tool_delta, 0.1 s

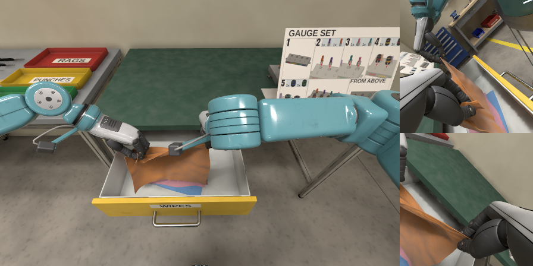R 21 358 276, 0 100 5, -9 -5 99, 0, tips 14 44 123, 23 51 126, 5 45 124. L -177 398 266, 10 99 0, -99 10 -1, 0, tips 16 -45 123, 17 -58 126, 5 -53 124. Base. Head 0 49. Camera 1310, 0 75 66, 100 0 0

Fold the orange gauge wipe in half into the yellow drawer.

R500500500500500500500t505524487i496479489m500492495 L500501500500500500500t503478489i503521492m500506497
